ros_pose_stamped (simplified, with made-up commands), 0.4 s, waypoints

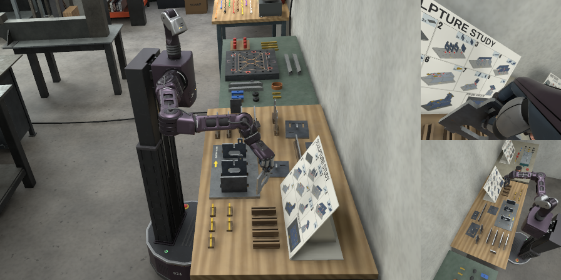R 521 -431 253, 0 -4 -100, 89 -46 2, 0, tips 11 32 104, 21 43 106, 5 46 106, -8 33 51, -17 32 46. Base. Camera 691 -1696 1246, -24 80 -56, 97 24 -7
pose: {position: {x: 0.5213, y: -0.4312, z: 0.2532}, orientation: {x: 0.855, y: 0.518, z: -0.013, w: 0.017}}
gripper: {position: 0.0000}
thumb: {thumb_x: 0.0107, thumb_y: 0.0325, thumb_z: 0.1038}
index: {index_x: 0.0207, index_y: 0.0429, index_z: 0.1055}
middle: {middle_x: 0.0054, middle_y: 0.0460, middle_z: 0.1056}
ring: {ring_x: -0.0079, ring_y: 0.0333, ring_z: 0.0508}
little: {little_x: -0.0169, little_y: 0.0322, little_z: 0.0456}
base: {forward: 0.0000, left: 0.0000, turn_left: 0.000}

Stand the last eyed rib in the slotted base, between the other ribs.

pose: {position: {x: 0.4947, y: -0.3742, z: 0.2546}, orientation: {x: 0.707, y: 0.706, z: -0.015, w: 0.029}}
thumb: {thumb_x: 0.0203, thumb_y: 0.0737, thumb_z: 0.0740}
index: {index_x: 0.0123, index_y: 0.0195, index_z: 0.0912}
middle: {middle_x: 0.0034, middle_y: 0.0251, middle_z: 0.0914}
ring: {ring_x: -0.0081, ring_y: 0.0335, ring_z: 0.0508}
little: {little_x: -0.0164, little_y: 0.0321, little_z: 0.0455}
base: {forward: -0.0001, left: -0.0003, turn_left: 0.000}
